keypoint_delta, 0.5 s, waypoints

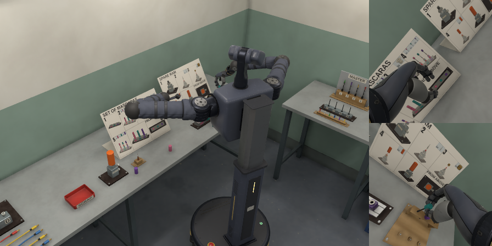R 253 1327 2260, 1 100 1, -75 0 66, 10, tips 15 36 124, 23 60 125, 7 60 125, -9 40 60, -21 40 54. L -151 1325 1889, 1 100 0, 45 0 -89, 31, tips 15 -24 125, 24 -70 125, 7 -70 125, -10 -41 66, -22 -39 60. Base. Camera 1494, 0 59 81, 100 0 0

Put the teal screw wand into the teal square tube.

R477464461497500518502500482t501516495i499490496m499492496r499501498l500501498 L500500500t499500500i500500500m500500500r500500499l500500500 B500500500
